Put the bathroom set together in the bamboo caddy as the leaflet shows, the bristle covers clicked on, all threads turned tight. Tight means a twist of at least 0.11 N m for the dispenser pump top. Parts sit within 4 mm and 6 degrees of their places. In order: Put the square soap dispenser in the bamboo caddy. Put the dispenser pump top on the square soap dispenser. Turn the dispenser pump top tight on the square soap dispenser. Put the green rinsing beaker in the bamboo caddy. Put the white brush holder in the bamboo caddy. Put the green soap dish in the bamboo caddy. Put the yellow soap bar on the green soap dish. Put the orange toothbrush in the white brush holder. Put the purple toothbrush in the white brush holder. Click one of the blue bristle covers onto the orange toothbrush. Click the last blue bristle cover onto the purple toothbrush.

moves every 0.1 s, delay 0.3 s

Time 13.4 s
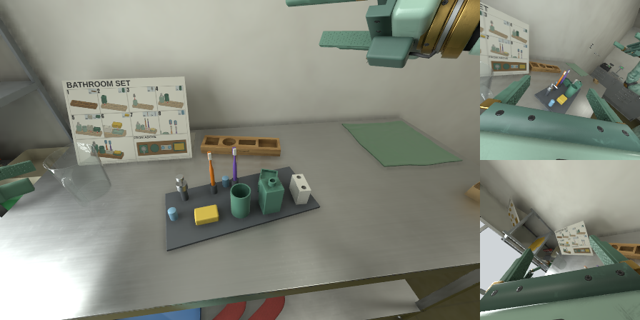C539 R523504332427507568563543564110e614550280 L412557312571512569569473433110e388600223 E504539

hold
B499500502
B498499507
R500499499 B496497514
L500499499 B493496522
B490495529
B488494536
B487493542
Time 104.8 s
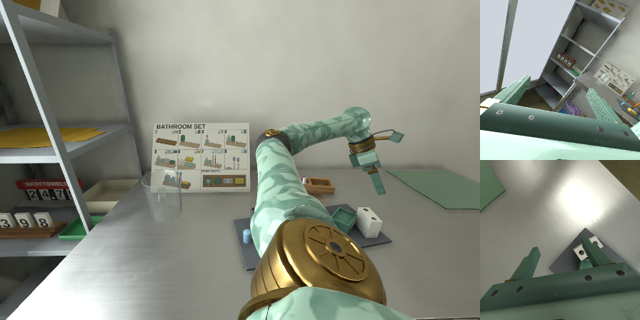C523 R608577383544588480459500409082e520539363 L407563156446512584579473555110e495599111 E425523

B536529499
B535528500
B533526500
B530525500
B527523500
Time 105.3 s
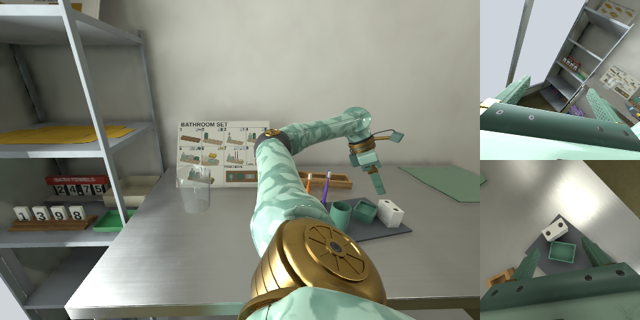C523 R608578383544588480459500409082e520539362 L407563156446512584579473555110e494599110 E425523

B525520500
B522517499
B518515500
B515512500
B511509500
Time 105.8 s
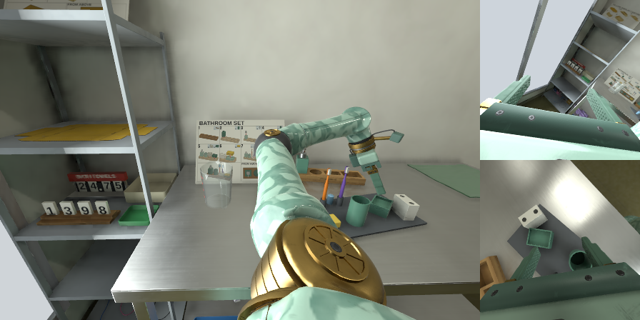C523 R608577383544588480459500409082e520539363 L407563156446512584579473555110e494599111 E425523

B507506500
hold
hold
hold
R497509500500500500503
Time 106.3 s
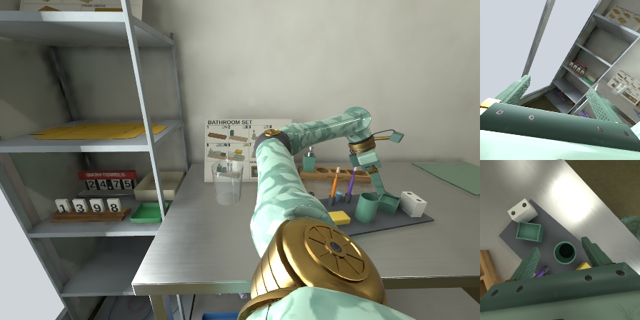C523 R608577383544588480459500409082e520538363 L407563156446512584579473555110e495599110 E425523

R494518500500499501500
R494527500
R496531500
R498528500
R499521500
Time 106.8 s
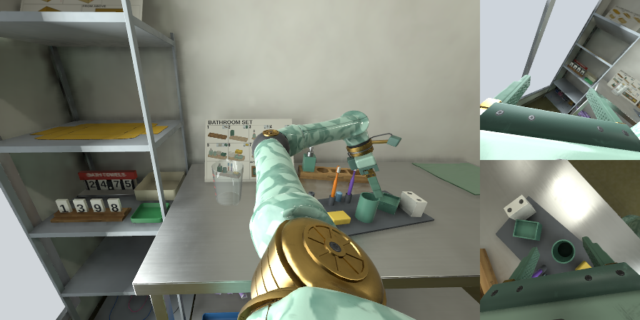C523 R607581383544588480460500409085e518539363 L407563156446512584579473555110e495599110 E425523

R500512500
R500505500
hold
hold
hold
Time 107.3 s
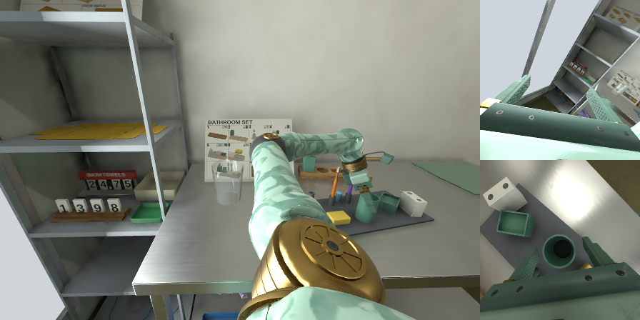C523 R606594383543588480460499408085e517541363 L407563156446512584579473555110e494599110 E425523

R500499500500500500460
R500500500500500500460
R500500500500500500460
R500500500500500500490
R500495500500500500490
R500487500500500500490
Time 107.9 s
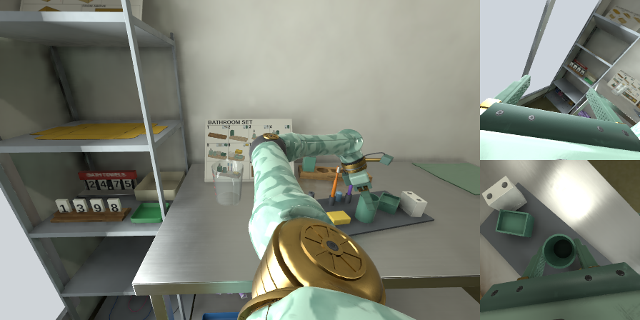C523 R606594383543588480460499408053e517541363 L407563156446512584579473555110e494599110 E425523

R497477496
R492469490
R485468482
R478473474
R475478470
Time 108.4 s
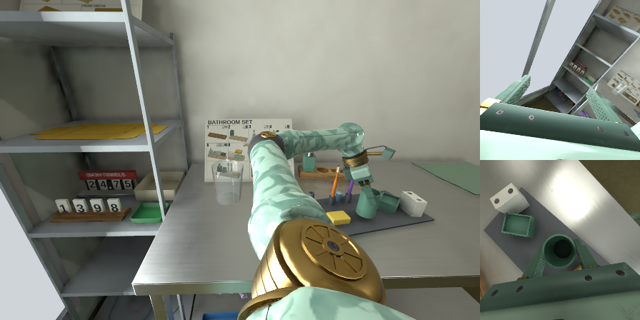C523 R605587382543588480460499408053e516540363 L407563156446512584579473555110e494599110 E425523

R475480469500501500500
R478483473
R483488480
R490493488
hold
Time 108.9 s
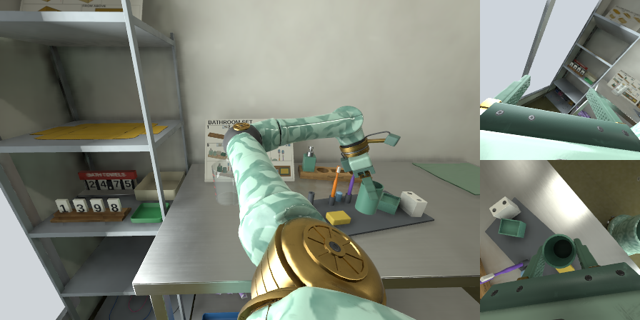C523 R592574367544588482460501408053e498533359 L407563156446512583579473555110e494599110 E425523

R500499498
hold
hold
hold
hold
B499499500
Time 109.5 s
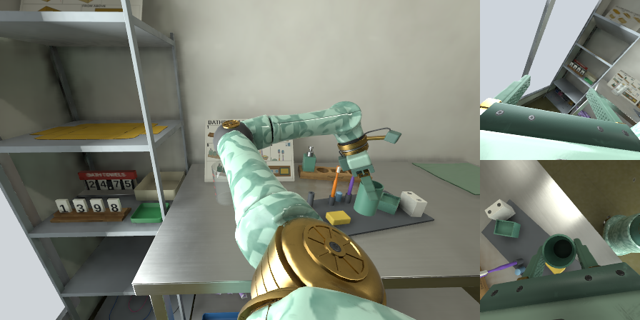C523 R590572364544588481459500409053e496532358 L407563156446512584579473555110e494599110 E425523

B496497500
B492495500
B488493500
B485492500
B481490500
B478487500
